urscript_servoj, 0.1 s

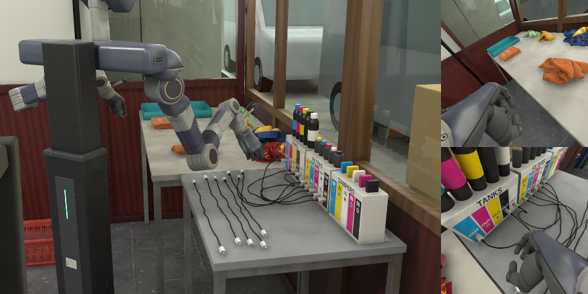R joints 22 32 -27 82 -14 -101 132, 559 -328 81, 56 4 -83, -45 -82 -35, 7, tips 17 31 106, 18 63 108, 7 44 74, -10 40 66, -22 39 59. L joints 79 69 -88 123 44 -75 72, 451 267 195, 11 -23 -97, -91 -42 0, 7, tips 18 -31 106, 18 -63 108, 7 -44 74, -10 -40 66, -21 -40 59. Torso joints 607. Base. Camera -1259 -1146 692, 84 46 -28, 48 -88 0
servoj([0.3889, 0.5621, -0.4780, 1.4285, -0.2411, -1.7632, 2.2956]) # right
rq_move(237) # right
set_thumb([0.017, 0.031, 0.106]) # right
set_index([0.018, 0.063, 0.108]) # right
set_middle([0.007, 0.044, 0.074]) # right
set_ring([-0.010, 0.040, 0.066]) # right
set_little([-0.022, 0.039, 0.059]) # right
servoj([1.3833, 1.2088, -1.5414, 2.1524, 0.7673, -1.3165, 1.2607]) # left
rq_move(236) # left
set_thumb([0.018, -0.031, 0.106]) # left
set_index([0.018, -0.063, 0.108]) # left
set_middle([0.007, -0.044, 0.074]) # left
set_ring([-0.010, -0.040, 0.066]) # left
set_little([-0.021, -0.040, 0.059]) # left
set_torso([0.607])
set_base([0.000, 0.000, 0.0000])

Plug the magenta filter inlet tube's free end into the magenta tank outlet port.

servoj([0.4570, 0.4473, -0.5614, 1.5624, -0.2952, -1.6777, 2.0618]) # right
rq_move(238) # right
set_thumb([0.018, 0.031, 0.106]) # right
set_index([0.018, 0.063, 0.107]) # right
set_middle([0.006, 0.044, 0.074]) # right
set_ring([-0.010, 0.041, 0.066]) # right
set_little([-0.021, 0.039, 0.059]) # right
rq_move(237) # left
set_index([0.018, -0.064, 0.108]) # left
set_middle([0.007, -0.044, 0.073]) # left
set_base([0.000, 0.000, -0.0003])
